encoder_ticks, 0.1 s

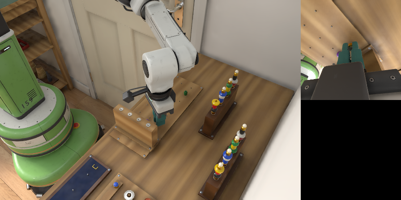R joints -61 59 99 94 -58 -84 -93, 755 35 43, 0 0 -100, 83 -56 0, 8. Torso joints 571. Base. Camera 1015 -381 688, -38 55 -75, 84 54 -3
1352,2715,3172,3118,1389,1088,991,8,571,0,0,2048

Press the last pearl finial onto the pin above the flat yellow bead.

1357,2758,3150,3148,1345,1060,1031,0,570,0,0,2048
